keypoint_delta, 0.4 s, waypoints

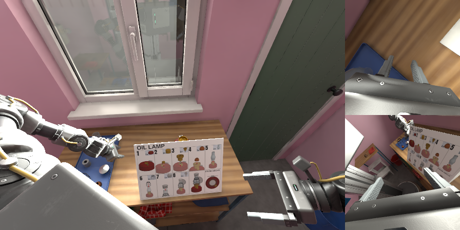R 223 438 135, -83 53 16, 33 24 91, 110. L -307 715 443, 19 89 42, 50 28 -82, 48. Base. Camera 1574, 0 68 73, 100 0 0

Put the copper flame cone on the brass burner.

R500500500500500500501500500 L414528363538465552493487515 B500500500
